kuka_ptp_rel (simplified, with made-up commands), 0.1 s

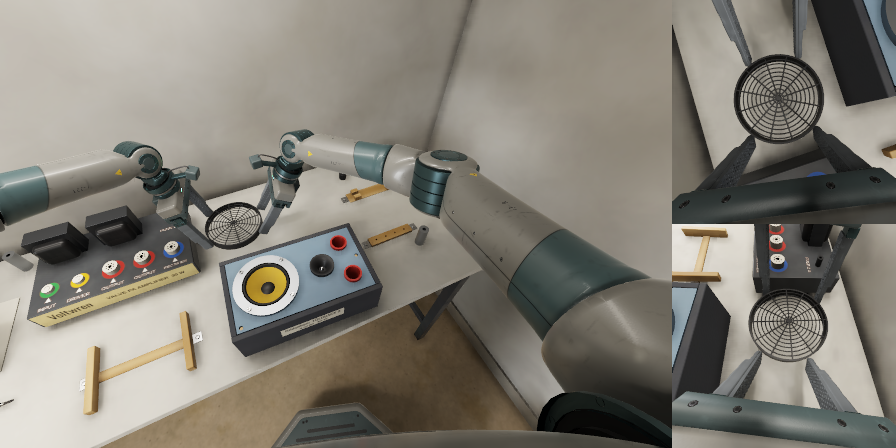R joints 69 4 -86 56 -86 60 -51, 685 140 74, -6 49 -87, 99 12 0, 80. L joints 75 45 -95 82 -89 63 -48, 667 292 71, 3 -22 -97, -99 -12 0, 105. Torso joints 806. Base. Camera 133 -6 724, 61 -7 -79, -11 -99 0

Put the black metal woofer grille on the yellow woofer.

R: PTP_REL {A1 0.88, A2 1.12, A3 -0.02, A4 2.88, A5 -0.21, A6 0.37, A7 2.12}
R: GRIP(79.6)
L: PTP_REL {A1 0.87, A2 0.81, A3 0.31, A4 1.97, A5 0.12, A6 0.92, A7 1.07}
L: GRIP(104.4)
